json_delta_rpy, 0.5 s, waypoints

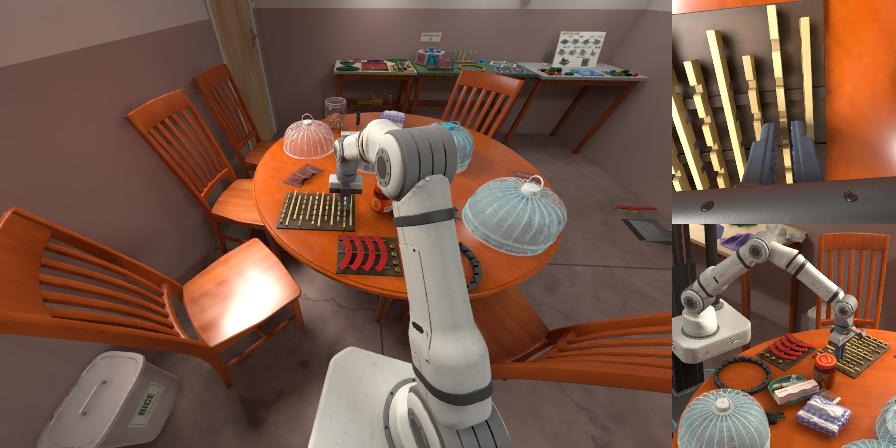R 607 303 36, 0 0 -100, 21 -98 0, 12. Camera 1 171 597, 66 18 -73, 26 -96 0

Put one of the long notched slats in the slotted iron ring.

{"arm": {"position": {"x": 0.2, "y": 0.1, "z": -9.0}, "grip": 0.00}}
